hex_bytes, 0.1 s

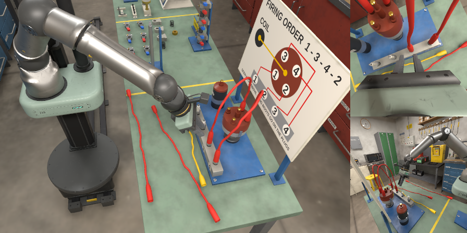R 88 713 564, 52 86 3, -7 8 -99, 24. Base. Camera 832, 1 76 66, 100 -1 0

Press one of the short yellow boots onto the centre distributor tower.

78A75F79B7E77878C0C79800800800
